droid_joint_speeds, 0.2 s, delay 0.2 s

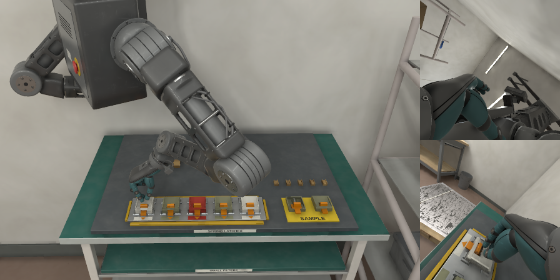R joints 30 49 -106 128 53 -58 -69, 26 -105 78, 0 -1 -100, -87 49 -1, 0, tips 15 36 124, 24 52 126, 6 52 125, -10 41 66. L joints -54 13 -7 138 155 -81 13, 146 147 518, -40 -20 90, -79 57 -22, 96, tips 15 12 123, 21 -106 124, 4 -106 125, -13 -107 122. Torso joints 566. Base. Camera -231 -990 873, 42 73 -54, 87 -50 0

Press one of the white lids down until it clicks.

[-0.02, -0.04, 0.00, -0.12, 0.04, 0.08, -0.09, 1.00, 0.003, 0.023, -0.012, -0.007, -0.020, -0.007, -0.002, -0.020, -0.007, 0.000, 0.000, 0.000, 0.00, 0.00, 0.00, 0.00, 0.00, 0.00, 0.00, 0.00, 0.000, 0.000, 0.000, 0.000, 0.000, 0.000, 0.000, 0.000, 0.000, 0.000, 0.000, 0.000, 0.000, 0.000, 0.000, 0.00]
